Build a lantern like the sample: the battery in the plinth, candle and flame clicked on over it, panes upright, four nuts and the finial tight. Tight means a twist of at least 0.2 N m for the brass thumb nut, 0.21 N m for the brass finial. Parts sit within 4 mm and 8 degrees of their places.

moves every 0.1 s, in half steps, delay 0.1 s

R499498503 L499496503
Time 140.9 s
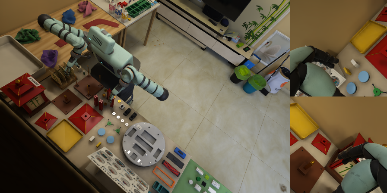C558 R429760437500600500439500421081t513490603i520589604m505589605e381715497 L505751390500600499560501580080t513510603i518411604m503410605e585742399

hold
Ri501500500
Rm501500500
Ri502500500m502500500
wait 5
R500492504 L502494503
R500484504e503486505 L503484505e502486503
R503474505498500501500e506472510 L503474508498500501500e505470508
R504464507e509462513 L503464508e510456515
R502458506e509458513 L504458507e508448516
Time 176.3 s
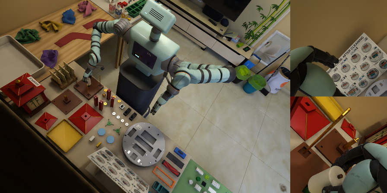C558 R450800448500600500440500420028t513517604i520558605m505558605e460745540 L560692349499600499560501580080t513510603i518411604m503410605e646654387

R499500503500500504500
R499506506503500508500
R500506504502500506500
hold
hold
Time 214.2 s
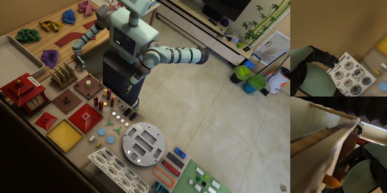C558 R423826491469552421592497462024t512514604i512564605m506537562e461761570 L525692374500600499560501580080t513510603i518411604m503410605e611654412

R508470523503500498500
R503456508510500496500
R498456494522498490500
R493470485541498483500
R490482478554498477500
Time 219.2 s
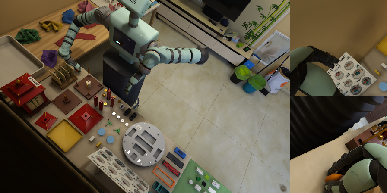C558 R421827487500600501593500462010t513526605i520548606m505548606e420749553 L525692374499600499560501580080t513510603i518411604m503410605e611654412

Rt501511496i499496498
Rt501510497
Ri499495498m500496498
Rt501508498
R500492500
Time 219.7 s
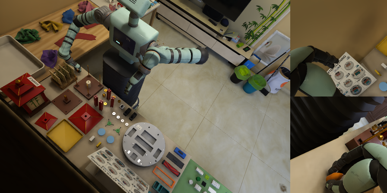C558 R421827487500600501593500462008t513528604i521548605m505549605e420749553 L525692374500600499560501580080t513510603i518411604m503410605e611654412

R500488500
R501484502
R503482501
hold
hold
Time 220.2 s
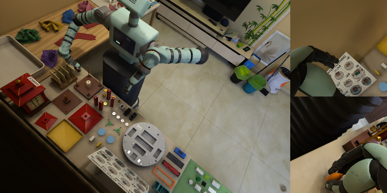C558 R421824487500600501593501462008t513528604i521548605m506549605e419747554 L525692374500600499560501580080t513510603i518411604m503410605e611654412

hold
R501472502
R501444502
R499424503499500498500t501509497e485462521
R501410502t501511497i498494498m499495498
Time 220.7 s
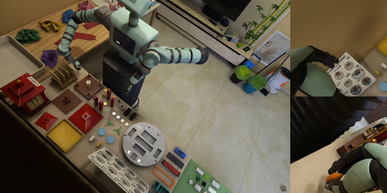C558 R421814487500600500593500462008t513528604i521548605m506549605e416741557 L525692374500600499560501580080t513510603i518411604m503410605e611654412

R502396499t501512496
R503388498501500497500m500495498
R507384493500500496500t501510497
R514386481
R530400462500498496500
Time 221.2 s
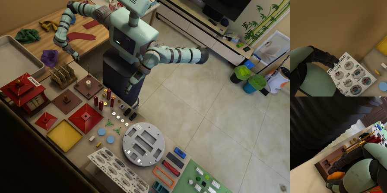C558 R422784485501600500592499462006t513529604i520547605m505549605e409722561 L525692374500600499560501580080t513510603i518411604m503410605e611654412

R545422445
R556462428500500496500
R565502416
R563534417498500497500
R559554425
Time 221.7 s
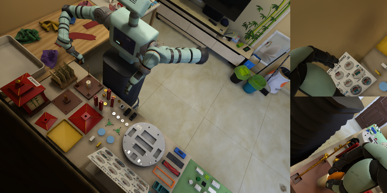C558 R436776468503600500593497463006t513529604i520547605m506549605e404727548 L525692374500600499560501580080t513510603i518411604m503410605e611654412

R553564435e525582434
R545566448499500498500
R535560459
R526550467497502499500
R521540477
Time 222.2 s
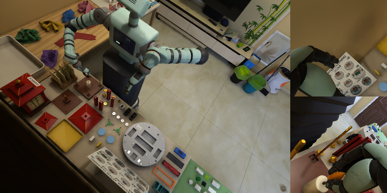C558 R448795451506600500592495462006t513529604i520547605m506549605e411748529 L525692373499600499560501580080t513510603i518411604m503410605e611654412

R517532482
R509516492
R503502498
Rt501506498i499496499m499496498
R499498503
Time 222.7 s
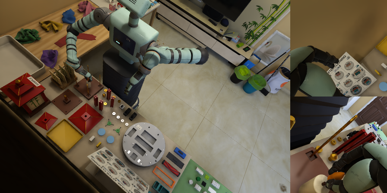C558 R451800449505600499592495462007t513529604i520547605m505549605e413751526 L525692373499600499560501580080t513510603i518411604m503410605e611654412

hold
R499502503496500498500
R498506504492500495500
R498506504491500494500
R499506503491498494500
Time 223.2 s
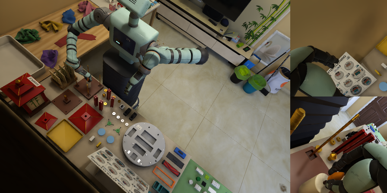C558 R450801449508600496592491462007t513528604i520547605m505549604e414752528 L525692373500600499560501580080t513510603i518411604m503410605e611654412

R499506503491498494500
R499506503492500495500
R499502503
hold
R501498502499500498500
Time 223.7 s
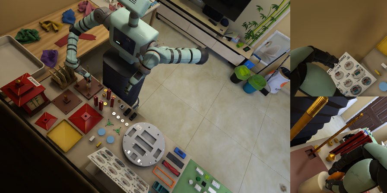C558 R450803449512599490592485464007t513528604i520547605m505549604e417754531 L525692373499600499560501580080t513510603i518411604m503410605e611654412

hold
hold
Rt500507498
hold
hold
R502498503
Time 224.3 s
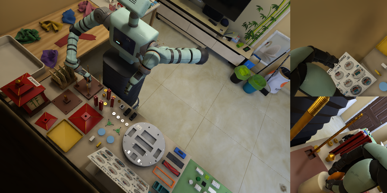C558 R450803449513599490592484464007t513528604i520547605m505549604e417754531 L525692373499600499560501580080t513510603i518411604m503410605e611654412

hold
hold
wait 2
R501500502
R501502502
R499504503
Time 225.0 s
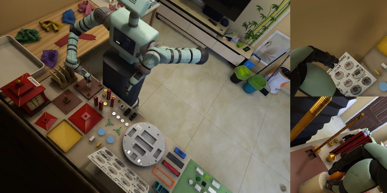C558 R450804449513599490592484464007t513528604i520547605m505549604e417755531 L525692373499600499560501580080t513510603i518411604m503410605e611654412

Rt499507498m501497499
hold
hold
R501500502
R501502502
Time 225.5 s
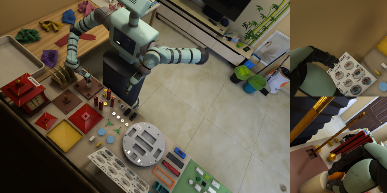C558 R450804449513599490592484464007t512529604i520547605m506549605e417755531 L525692373499600499560501580080t513510603i518411604m503410605e611654412

R499504503
R500506500t501509497i499496498m499495498
R500506500t502510497i499495498
R501508502m499494498
hold
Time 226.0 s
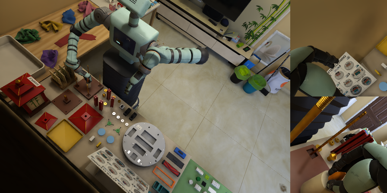C558 R450805449513599489592484464006t512529604i520547605m505549605e417755531 L525692374499600499560501580080t513510603i518411604m503410605e611654412

R500498500
hold
hold
hold
hold
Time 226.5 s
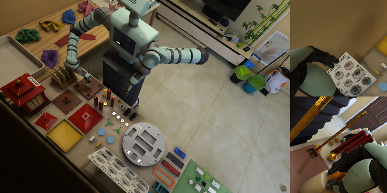C558 R450805449513599490592484464006t512529604i520547605m505549605e417755531 L525692374499600499560501580080t513510603i518411604m503410605e611654412

hold
Rt501506499i499497499m500496499
Rt500501500i500499500m500499500
R499498503t500499500i500501500m500501500
Rt500499500i500501500m500502500
Rt500498500i500502500
R501498502t500497500i500503500m500502500
Rt500491500i500510500m500507500
Rt501489501m500508500
Rm501506500
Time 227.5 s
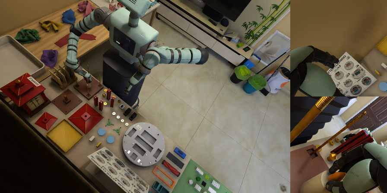C558 R450805449513599490592484464019t512523604i520554605m505555605e417755531 L525692373499600499560501580080t513510603i518411604m503410605e611654412

Rt500498500m501502500
R501496502501500502500t500501500
R502494499504500507500t500502500
R502492499506500510500
R502490499509500511500
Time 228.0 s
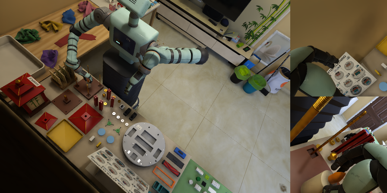C558 R450804449510599491592487463027t513519605i520559605m506559605e417754530 L525692374499600499560501580080t513510603i518411604m503410605e611654412

R502490499509500511500
R503490498509500511500
R502492499508500509500
R501494502503500505500
hold
